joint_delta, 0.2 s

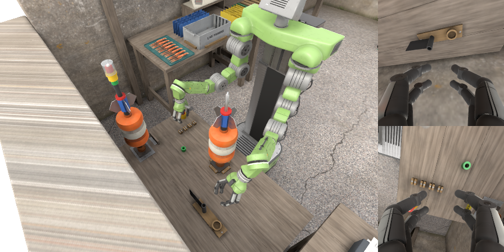R joints 5 -9 75 52 109 160 85, 511 -239 193, 0 -1 -100, 95 31 0, 54, tips 18 -35 146, 18 35 147, -18 34 147, -18 -35 146. L joints 19 16 54 47 52 -105 -86, 700 323 254, 56 -15 -81, 25 97 0, 38, tips 19 27 147, 18 -27 147, -18 -27 146, -18 27 146. Torso joints 552. Base. Camera 1015 555 1235, -36 -52 -77, -78 62 -6

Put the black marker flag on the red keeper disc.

R500500500499500500500501i500500500m500500500r500500500 L493596377428549556309501t500500500i500499500m500500500r500500500 B500500500
